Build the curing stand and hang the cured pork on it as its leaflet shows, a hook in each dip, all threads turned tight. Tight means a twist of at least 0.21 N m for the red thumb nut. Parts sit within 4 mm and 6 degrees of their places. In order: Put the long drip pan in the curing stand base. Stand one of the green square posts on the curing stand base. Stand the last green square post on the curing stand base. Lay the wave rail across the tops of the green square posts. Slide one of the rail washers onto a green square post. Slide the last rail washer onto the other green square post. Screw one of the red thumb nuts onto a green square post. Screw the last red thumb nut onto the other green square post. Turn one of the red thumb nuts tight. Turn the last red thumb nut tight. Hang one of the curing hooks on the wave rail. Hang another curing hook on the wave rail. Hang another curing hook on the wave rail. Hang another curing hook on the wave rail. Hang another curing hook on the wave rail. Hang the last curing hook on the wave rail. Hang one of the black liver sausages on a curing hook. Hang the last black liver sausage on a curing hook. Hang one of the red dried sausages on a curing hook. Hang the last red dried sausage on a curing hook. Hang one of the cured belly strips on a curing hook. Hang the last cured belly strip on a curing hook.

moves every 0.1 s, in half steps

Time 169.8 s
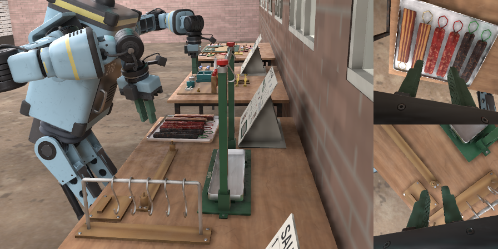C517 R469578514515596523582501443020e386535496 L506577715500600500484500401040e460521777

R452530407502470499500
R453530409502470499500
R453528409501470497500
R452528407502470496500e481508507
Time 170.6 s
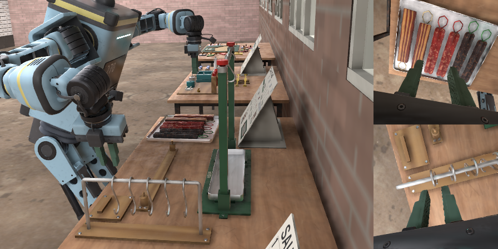C517 R448594478505594533598501482020e378539499 L506578715500600500484500401040e460521777

R487560487499490498500
R498544504
R501520506
R501504502500500500500
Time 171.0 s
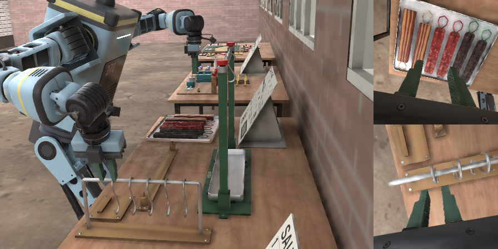C517 R447601478505594533599500485020e378539499 L506578715500600500484500401040e460521777

R500500500
hold
R500510504
R502530511
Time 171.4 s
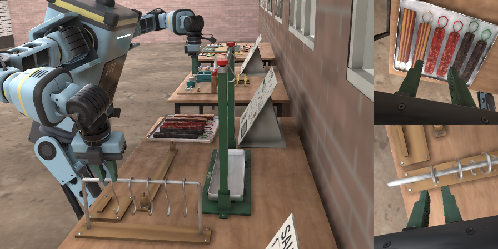C517 R447603479505594533599500485020e378539499 L506578715500600500484500401040e460521777

R504544514e504508500
R504542514
R502530511
hold
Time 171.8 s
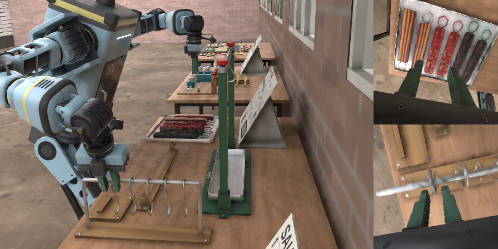C517 R448611481505594533599500485020e379540498 L506578715500600500484500401040e460521777

hold
R500500500498500501480
hold
hold
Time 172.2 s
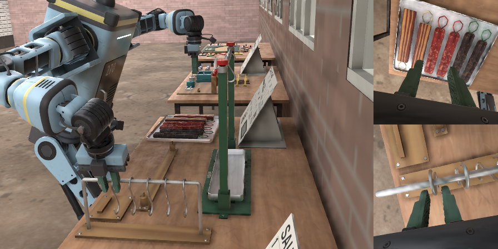C517 R448611481504594533599501485020e379540498 L506578715500600500484500401040e460521777

hold
hold
hold
R500498500
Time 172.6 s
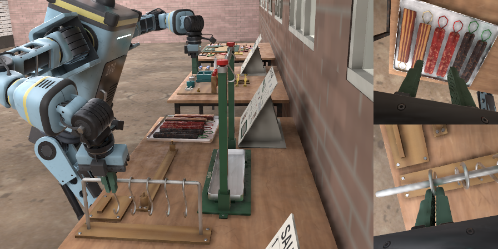C517 R448611481504594533599501485004e379540498 L506578715500600500484500401040e460521777

R500482496
R499464491
R498452482
R498448473
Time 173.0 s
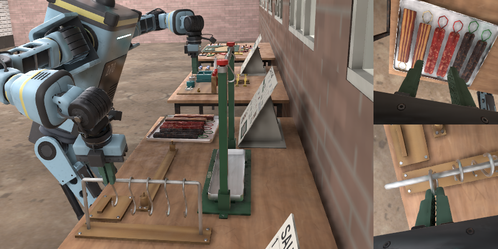C517 R447603479504594532599500485004e379540499 L506578715500600500484500401040e460521777

R499448468
R499452468
R499470479
R500490493
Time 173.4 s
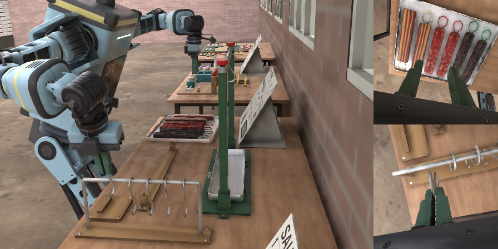C517 R447594473504594533599501485004e380538498 L506578715500600500484500401040e460521777

hold
hold
R513478494498508501500
R528452492497516502500
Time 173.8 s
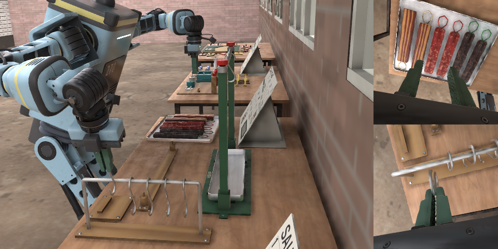C517 R449591472505595532598501481004e381538498 L506578715500600500484500401040e460521777

R549434500495524503500e526492493
R563426511495532503500
R569426528495536503500
R566434546495536503500
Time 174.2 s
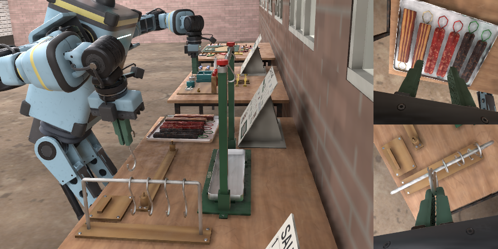C517 R463576476510596526591502458004e387535496 L506578715500600500484500401040e460521777

R559448565497534502500
R550460582498530501500
R543472593498528501500
R538478596498528501500
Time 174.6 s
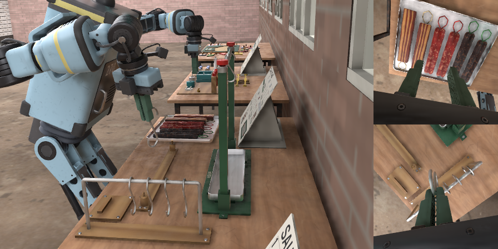C517 R472568491514597521581501441004e391532495 L506578715500600500484500401040e460521777

R538478596500528500500
R538478596500526500500
R538480596500526500500
R538480596500526500500
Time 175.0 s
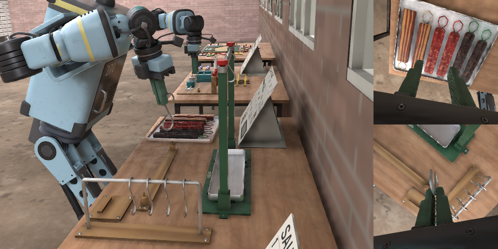C517 R482563515519597516565500424004e397529494 L506578715500600500484500401040e460521777

R539478598500528500500
R538478596500528500500e564466501
R539476594499528498500e567458506 Le501494502
R540476595499528498500e573452512
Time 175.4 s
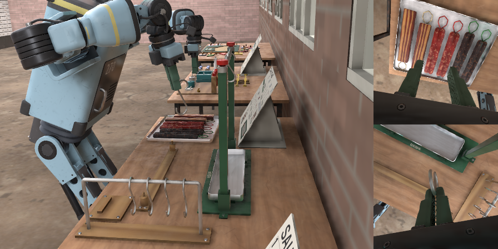C517 R491558536523597511548498412004e410522494 L506577715500600500484500401040e460520777

R540476595501528497500e580450519
R540474593501528497500
R540472593501528497500
R541472594501530497500
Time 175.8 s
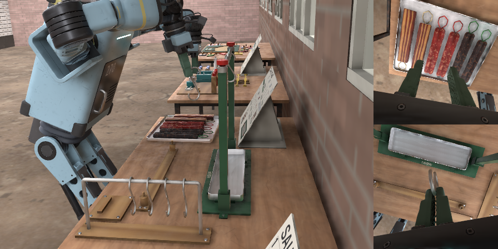C517 R501553556526596506529498404004e428511499 L506577715500600500484500401040e460521777

R543474593501530494500
R545472592501530494500e581442559
R542470591501530494500
R542468592501530494500
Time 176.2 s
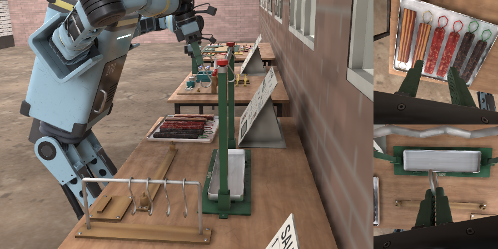C517 R510546576530595500507498400004e447499511 L506578715500600500484500401040e460521777

R544468590503530493500
R542470587503528493500
R534476571503522493500e542464568
R524482551501516494500
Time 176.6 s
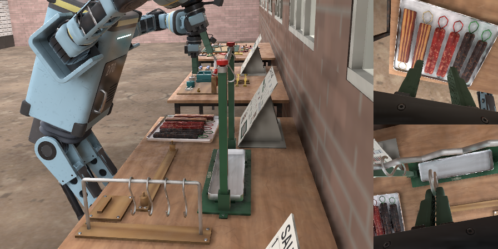C517 R519541593534594496488500401004e460490528 L506578715500600500484500401040e460521777

R512490528501510497500
hold
R502500499502500499500
hold
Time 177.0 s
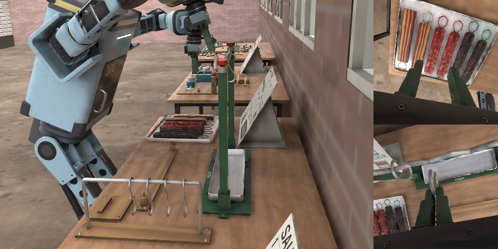C517 R520540596535594495485501401004e462489531 L506578715500600500484500401040e460521777

R502500499
R515508498
R527516495500498500500
R535522495500496500500
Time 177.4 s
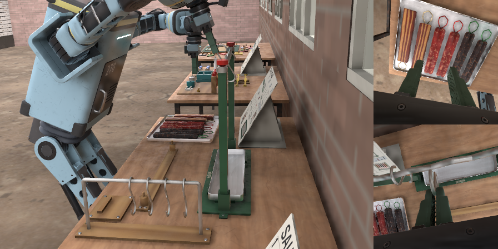C517 R524542595534594496486500401004e464490531 L506578715500600500484500401040e460521777

R533522496
R524526497501498497500
R515528498
R508528498
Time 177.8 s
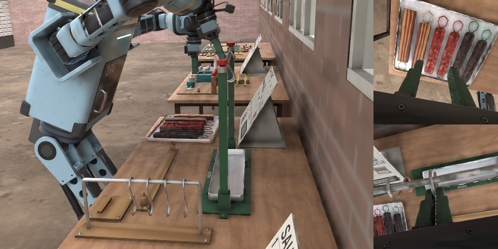C517 R528547594535593496487501401004e466494532 L506578715500600500484500401040e460521777

R506526499
hold
R501506502
hold
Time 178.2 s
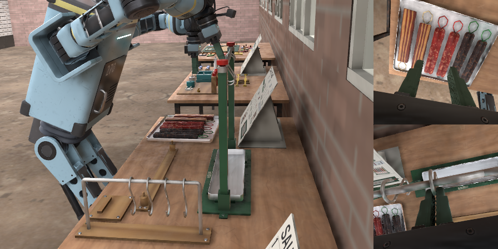C517 R529551594536593496487501401004e467496532 L506578715500600500484500401040e460521777

R500500500
R500498500501500502516
hold
R500500500500500500500
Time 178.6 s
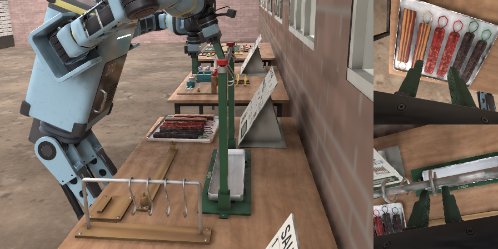C517 R529550594535594497487501401020e467496532 L506578715500600500484500401040e460521777

hold
R494498499
R475488497500498500500
R454480491498494501500e473480479
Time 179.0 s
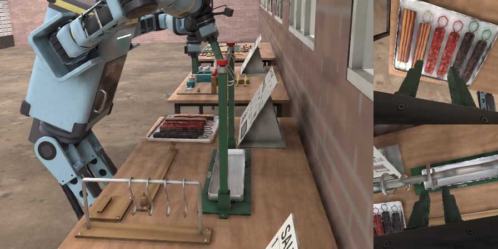C517 R526549594535594497489501401020e466495530 L506578715500600500484500401040e460521777

R445490464498486504500
R442508437499476506500
R447526418500472507500
R453532412497470507500
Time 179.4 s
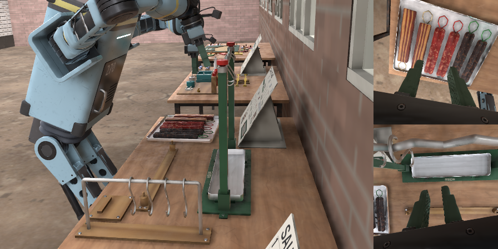C517 R514551580532595501506500400020e455498517 L506578715500600500484500401040e460521777

R455534411497468507500e424544427
R456532412499468506500e421544436
R457532414499468506500e417546441
R456532412499468506500e414550447
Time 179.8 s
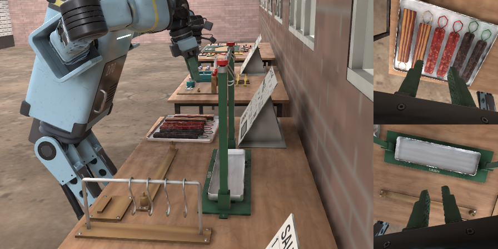C517 R504558561527596507530498405020e437508503 L506578715500600500484500401040e460521777

R456534412500468504500e412552456
R457532414499466503500
R456532412499466503500
R456532412499468503500
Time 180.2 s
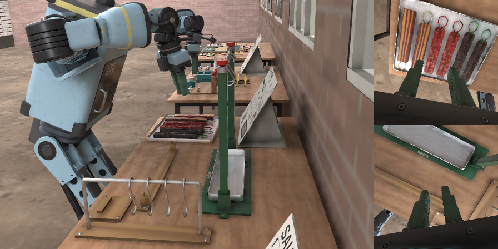C517 R494565542523597513552500415020e418519495 L506578715500600500484500401040e460521777

R458532413501468502500
R458532413501468502500
R457532411500468500500
R457532411502468499500
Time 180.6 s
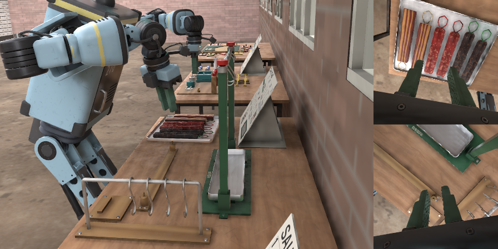C517 R484573523518597519571501429020e401528494 L506578715500600500484500401040e460521777

R457532411502466499500
R457532411502466499500e455524507
R458532413502468499500e463524509
R458532413502468499500
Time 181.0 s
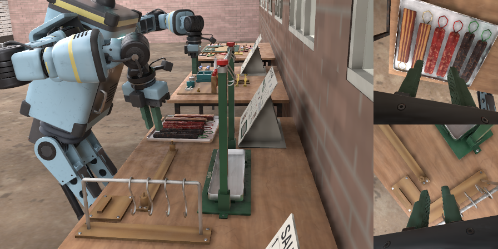C517 R474579503513596525586502449020e391533495 L506577715500600500484500401040e460522777

R457530411502468496500
R456534412503468498500
R457532411503468498500
R459536415502468496500
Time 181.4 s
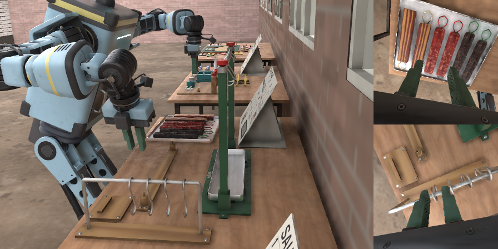C517 R464587485508595531596501471020e388534496 L506578715500600500484500401040e460521777

R462548427502472496500
R470560448502476496500
R484562477501486497500
R494554499500494500500
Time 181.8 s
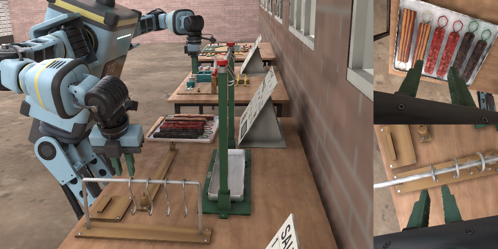C517 R458599476505594534599500485020e389534495 L506578715500600500484500401040e460521777

R499532506
hold
hold
hold
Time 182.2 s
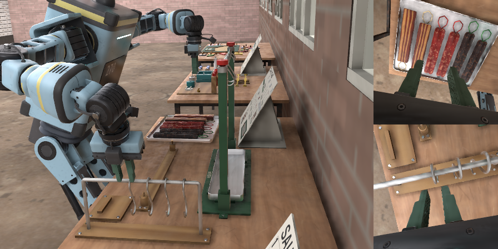C517 R458601476505594533599500485020e390534495 L506578715500600500484500401040e460521777

R502520508
R502540515e504508502
R502544515
R503536512
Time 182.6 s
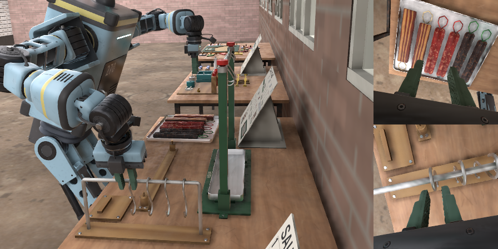C517 R459609479505594533599500485020e391535495 L506578715500600500484500401040e460521777

R501524509
hold
hold
R498500501500502500480
